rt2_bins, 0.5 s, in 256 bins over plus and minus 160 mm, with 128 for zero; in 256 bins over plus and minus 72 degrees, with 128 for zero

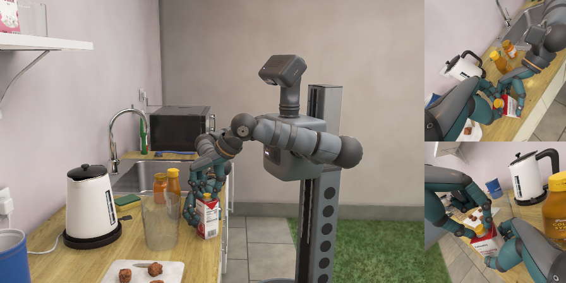R 452 275 52, 1 87 -48, 100 -1 0, 45, tips 16 14 125, 21 73 125, 5 76 125, -12 75 121, -28 71 109. L 448 280 123, 0 -1 -100, -72 69 0, 20, tips 15 -30 124, 24 -65 125, 6 -64 126, -9 -40 65, -21 -39 59. Camera 700 1120 474, -29 -93 -23, -95 30 0

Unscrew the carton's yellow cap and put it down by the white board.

0 128 128 128 128 128 128 175 128 128 128 128 128 128 128 128 128 128 128 128 128 128 128 127 126 128 129 128 201 254 131 103 117 126 142 123 127 139 122 127 128 124 128 128 126
